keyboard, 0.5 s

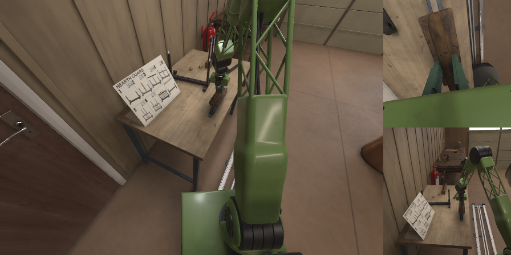R 189 632 807, 11 99 8, 89 -6 -46, 21. Base. Camera 1488, 0 78 62, 100 0 0

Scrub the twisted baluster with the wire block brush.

> d29 w56 x21
